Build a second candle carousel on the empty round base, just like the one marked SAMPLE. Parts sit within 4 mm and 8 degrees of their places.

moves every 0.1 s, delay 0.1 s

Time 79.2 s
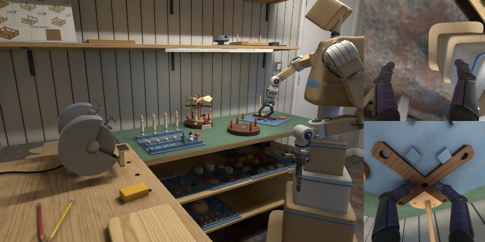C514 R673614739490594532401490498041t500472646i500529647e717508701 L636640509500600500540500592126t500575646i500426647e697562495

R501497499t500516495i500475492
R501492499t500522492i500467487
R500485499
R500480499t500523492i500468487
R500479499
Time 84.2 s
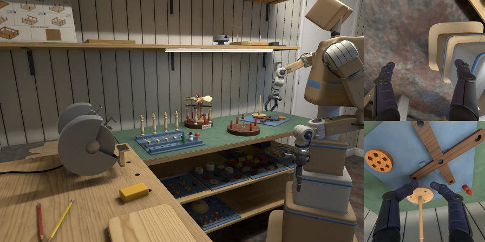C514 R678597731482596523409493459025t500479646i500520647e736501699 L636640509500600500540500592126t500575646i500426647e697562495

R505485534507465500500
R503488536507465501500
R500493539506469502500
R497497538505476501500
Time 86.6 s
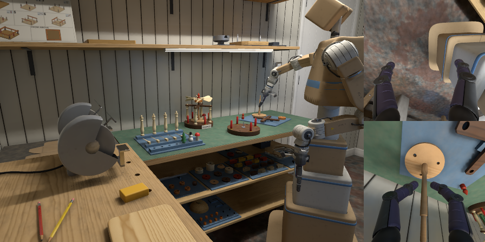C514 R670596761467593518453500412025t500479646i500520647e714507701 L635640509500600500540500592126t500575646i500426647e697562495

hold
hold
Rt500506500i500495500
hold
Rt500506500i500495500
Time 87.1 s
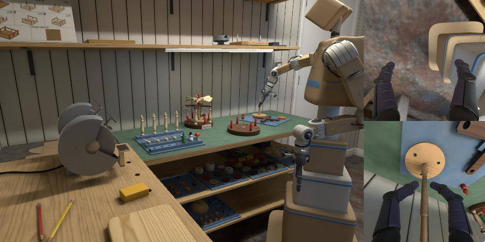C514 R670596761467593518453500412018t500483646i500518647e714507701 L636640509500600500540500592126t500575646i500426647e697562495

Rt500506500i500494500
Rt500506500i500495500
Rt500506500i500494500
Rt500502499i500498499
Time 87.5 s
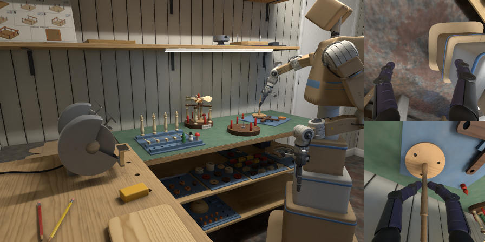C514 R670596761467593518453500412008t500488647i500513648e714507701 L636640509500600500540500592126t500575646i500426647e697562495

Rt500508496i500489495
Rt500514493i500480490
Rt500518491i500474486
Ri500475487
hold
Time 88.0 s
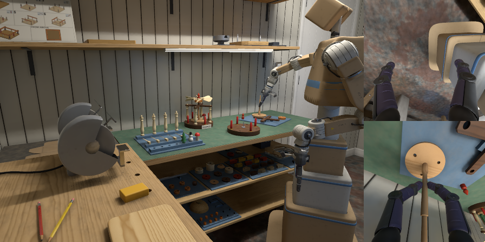C514 R670596761467593518453500412006t500489646i500512646e714507701 L635640509500600500540500592126t500575646i500426647e697562495

hold
hold
R501492498
R501485498
R501479498
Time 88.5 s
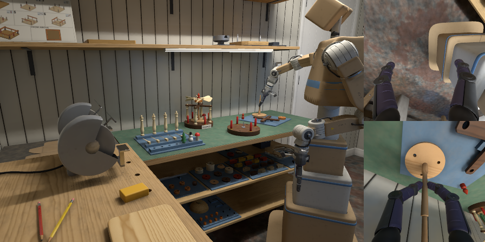C514 R670594761467593518453500412006t500490646i500512646e716506701 L636640509500600500540500592126t500575646i500426647e697562495

R501479498
R500485498
hold
hold
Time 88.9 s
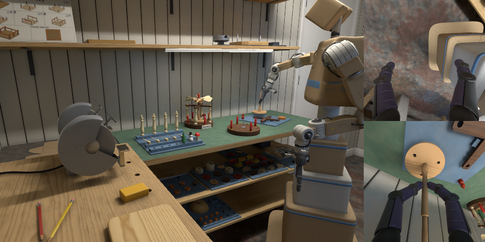C514 R670588761467593518453500412006t500490646i500512646e717503702 L636640509500600500540500592126t500575646i500426647e697562496

hold
hold
R498496491
R493494482e512493501
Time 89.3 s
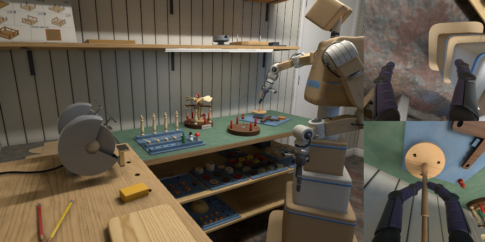C514 R669588760467593518453500412006t500490646i500512646e718503702 L635640509500600500540500592126t500575646i500426647e697562496

R487492470500502500500e517491501
R482490461500504500500
R479489454500505500500
R477488451499506501500
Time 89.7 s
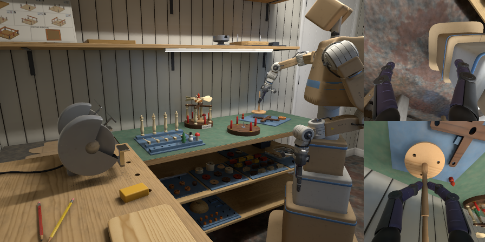C514 R662585746468593520449501414006t500490646i500512646e725500701 L636640509500600500540500592126t500575646i500426647e697562496

R476487451499506501500
R475487450499507500500
R475488451499507500500
R474488451499508500500
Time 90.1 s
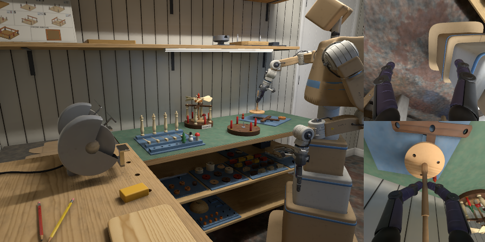C514 R652581726470593523440500420006t500490646i500512646e723499702 L635640509500600500540500592126t500575646i500426647e697562495

R474487452499508500500e469492501
R474487453499508500500e462490499
R474487453500508500500
R474488452500509500500
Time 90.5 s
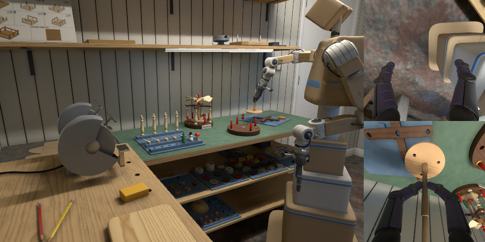C514 R641576707472593526432500427006t500490646i500512646e709495701 L635640509500600500540500592126t500575646i500426647e697562495

R472487451499509500500e446484487
R473488452499508500500e445474481
R473488452499508500500e444467473
R473489452500509500500e444469466
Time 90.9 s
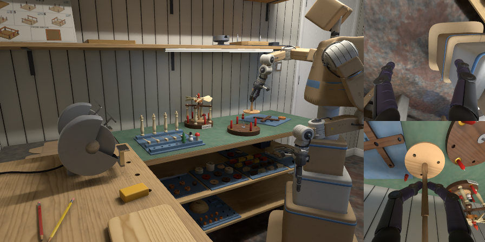C514 R629572688475593528423499436006t500490646i500512646e687486694 L635640509500600500540500592126t500575646i500426647e697562495

R474491452500509499500e447476461
R473494451500508500500e451481457
R473499451499507500500e455491455
R474504453499506500500e460504457
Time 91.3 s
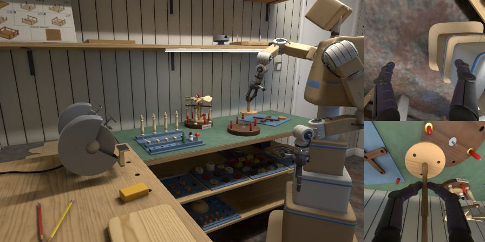C514 R618570669479593531417500445006t500490646i500512646e666478677 L635640509500600500540500592126t500575646i500426647e697562495

R476509456499506500500e465507457
R478513461500504501500e470507457
R485513472500502501500e480507468
R491512481
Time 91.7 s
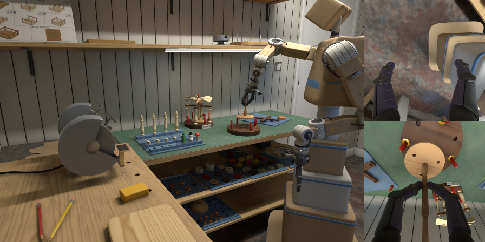C514 R609576653481593532413500450006t500490646i500512646e654481661 L635640509500600500540500592126t500575646i500426647e697562495

R496506491
hold
R501499500
hold
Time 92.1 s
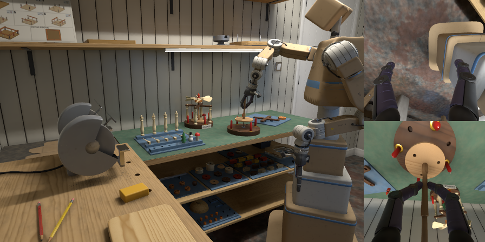C514 R607578651481593532413499450006t500490646i500512646e652483659 L635640509500600500540500592126t500575646i500426647e697562495

hold
R501498500
hold
hold
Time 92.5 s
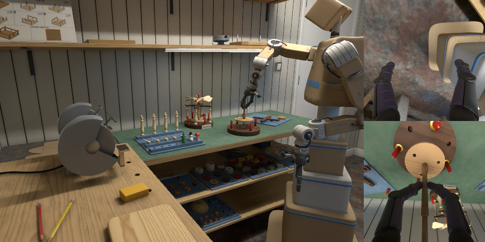C514 R607578651481593532413499450006t500490646i500512646e652483659 L635640509500600500540500592126t500575646i500426647e697562495

hold
hold
R501498501
hold
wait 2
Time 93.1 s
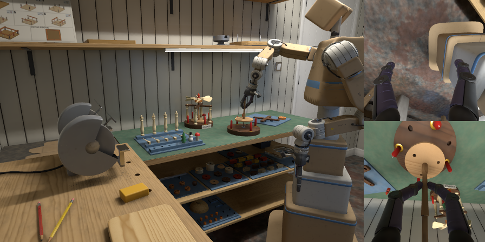C514 R607578651481593532413499450006t500490646i500512646e653483659 L635640509500600500540500592126t500575646i500426647e697562495

hold
hold
hold
hold
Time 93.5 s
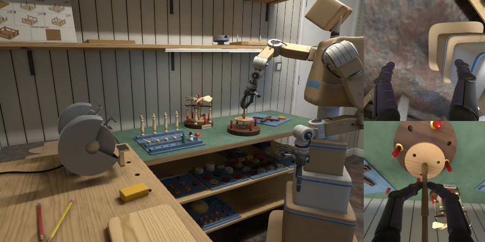C514 R607578651481593532413499450006t500490646i500512646e653483659 L635640509500600500540500592126t500575646i500426647e697562495

hold
R502502499t500521489i500469482
R502505499t500522488i500467480
R501505500
R501503500
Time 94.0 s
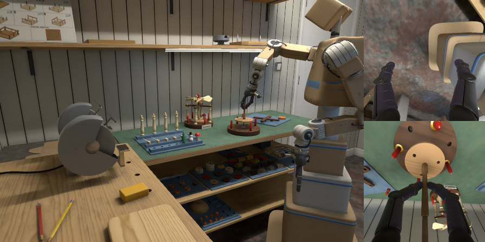C514 R607579651481593532413499450005t500490646i500512646e652484659 L635640509500600500540500592126t500575646i500426647e697562495

R501502500
R501502500
R501503500
R501502500
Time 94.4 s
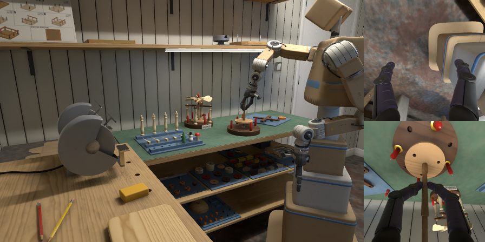C514 R607581651481593532413499450005t500490646i500512646e652485659 L635640509500600500540500592126t500575646i500426647e697562495

R501501500
hold
hold
hold
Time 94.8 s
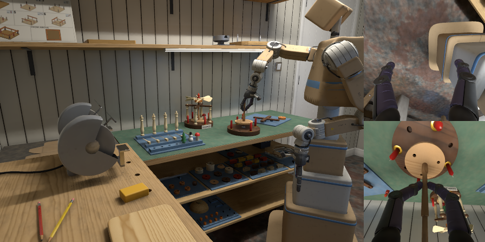C514 R607582651481593532413499450005t500490646i500512646e652486659 L635640509500600500540500592126t500575646i500426647e697562495

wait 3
R501503500
R502509500
R502512499
R501512499
R501512499
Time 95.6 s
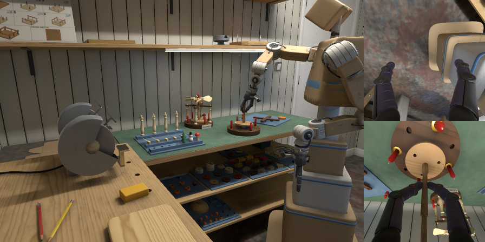C514 R608586651481593532413499450005t500490646i500512646e651489659 L635640509500600500540500592126t500575646i500426647e697562495

R501511500
R501506500
hold
hold
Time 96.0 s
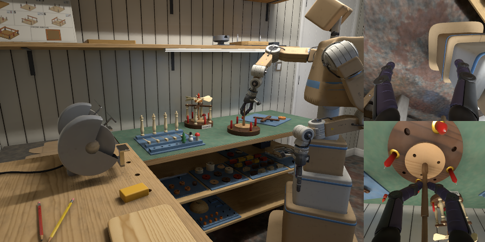C514 R607590651481593532413499450005t500490645i500512646e651492658 L635640509500600500540500592126t500575646i500426647e697562495

Rt500511495i500482492
Rt500501500i500499500
Rt500498500i500502500
Rt500496500i500504500
Rt500489500i500510500
Rt500480500i500519500
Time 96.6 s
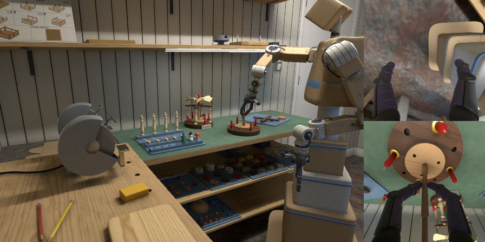C514 R607590651481593532413499450015t500485646i500516646e651492658 L635640509500600500540500592126t500575646i500426647e697562495

Rt500484500i500515500
Rt500491500i500509500
Ri500502500
hold
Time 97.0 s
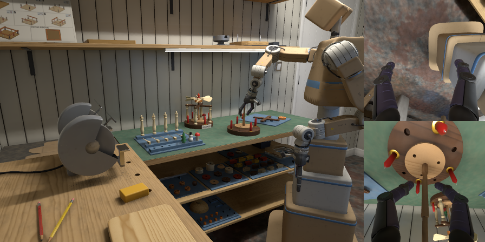C514 R607590651481593532413499450044t500469646i500530647e651492658 L635640509500600500540500592126t500575646i500426647e697562495

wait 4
R503497498
R506493495
R511488492500497500500
R516484490499491499500
R519482491498482498500
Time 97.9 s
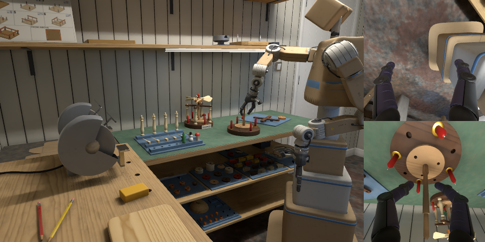C514 R610587649480593531415499448044t500469646i500530647e652488660 L635640509500600500540500592126t500575646i500426647e697562495

R521482495497475497500e516479523
R523481497497471496500e521479528
R524481499497472496500e523481527
R523483500498479497500e521484522
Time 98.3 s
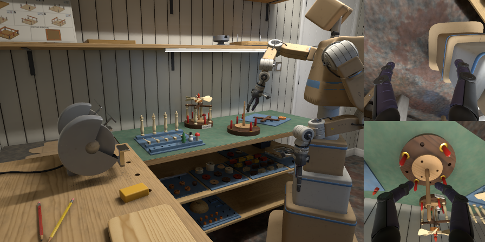C514 R619580646474595519438500421044t500469646i500530647e660480670 L635640509500600500540500592126t500575646i500426647e697562495

R521484501499489498500
R516488501
R508494500
hold
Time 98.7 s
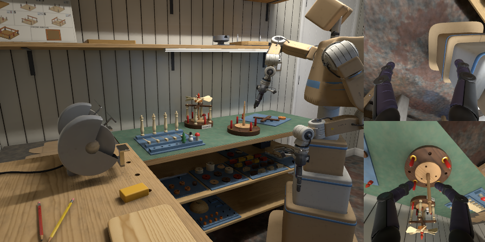C514 R626575647474595514450499413044t500469646i500530647e665476674 L636640509500600500540500592126t500575646i500426647e697562495

hold
hold
hold
hold
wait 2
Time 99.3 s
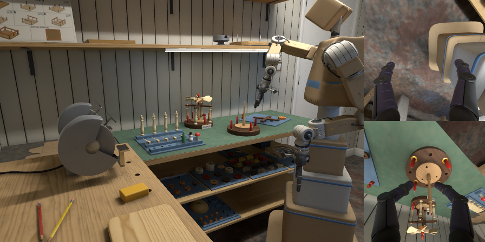C514 R626575647474596514450500413044t500469646i500530647e664476674 L635640509500600500540500592126t500575646i500426647e697562495

B501502500
B504506500
R500498498 B509513500
B514520500
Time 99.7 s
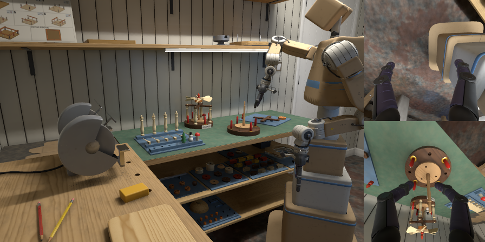C514 R624575645474596514450499413044t500469646i500530647e662476673 L633640507500600500540500592126t500575646i500426647e694562493

B518527500
B523535500
B527541500
B531546500
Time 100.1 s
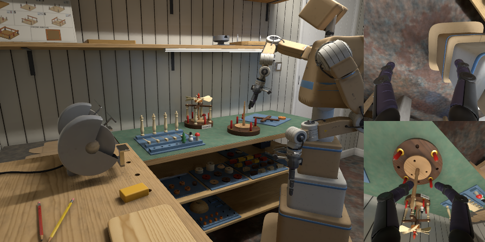C514 R610574636474596514450499413044t500469646i500530647e648476663 L619640498500600500540500592126t500575646i500426647e680562485

B533549501
B536555501
R501499499 B539558500
B540559500
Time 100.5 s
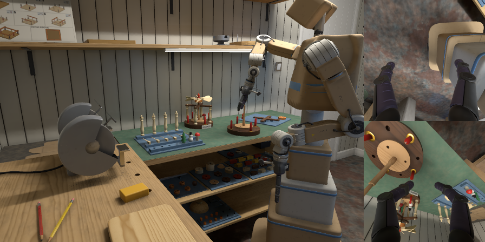C514 R587574622474596514450500413044t500469646i500530647e626476649 L597640484500600500540500592126t500575646i500426647e659562470

B541561500
B542564500
B542562500
B541561501
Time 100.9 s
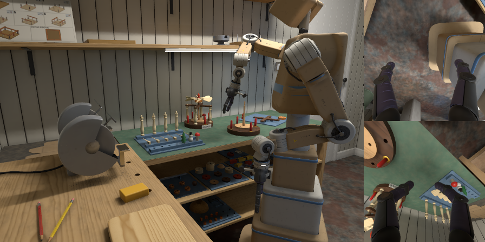C514 R562575605474596514450500413044t500469646i500530647e600476633 L571640467500600500540500592126t500575646i500426647e633562454

B539558501
B537556500
B534551500
B532548500
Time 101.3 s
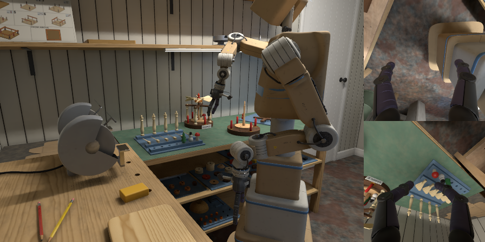C514 R538574590474596514450500413044t500469646i500530647e576476618 L548640452500600500540500592126t500575646i500426647e610562439

B528541500
B524536500
B520529500
B515523500
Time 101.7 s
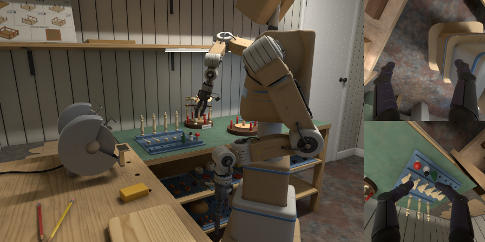C514 R522575580474596514450500413044t500469646i500530647e561476608 L532640442500600500540500592126t500575646i500426647e594562429

B510515500
B505508500
hold
hold
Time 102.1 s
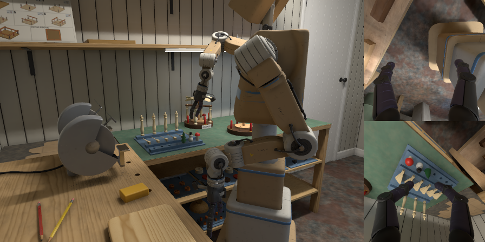C514 R518574577474596514450500413044t500469646i500530647e557476605 L528640439500600500540500592126t500575646i500426647e590561426

hold
hold
hold
hold
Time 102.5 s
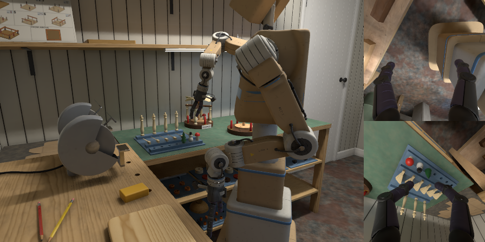C514 R518575577474596514450500413044t500469646i500530647e557476605 L528640440500600500540500592126t500575646i500426647e590562426

hold
R503505503
R505512508500499500500
R507520512499491499500
R508524515499482497500
